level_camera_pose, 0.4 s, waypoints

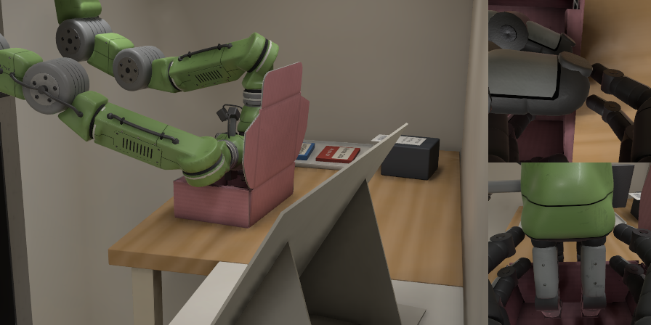R 23 364 1529, 40 11 91, 92 0 -40, 86, tips 18 -51 147, 18 51 147, -18 51 147, -18 -51 147. L 28 425 1539, 0 100 0, 39 0 92, 36, tips 18 26 147, 18 -26 146, -18 -26 147, -18 26 146. Base. Camera 464, 0 25 97, 100 0 0
R506591632540511591592500460086t500500500i500500500m500500500r500500500 L507606635500600500539500592036t500500500i500500500m500500500r500500500 B500500500

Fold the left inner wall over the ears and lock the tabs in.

R506589631539512591592500460086m500509499r500509500 L508607635500600500539500592036t500500499i500501500m500501499r500501500
